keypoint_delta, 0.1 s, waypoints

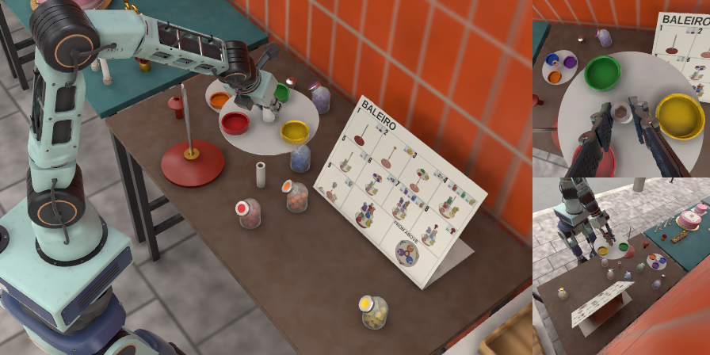R 1 1094 1186, 25 84 47, 89 0 -46, 27. Base. Camera 1463, 0 75 66, 100 0 0

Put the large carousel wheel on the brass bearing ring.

R459473544539500484510500480 B500500500
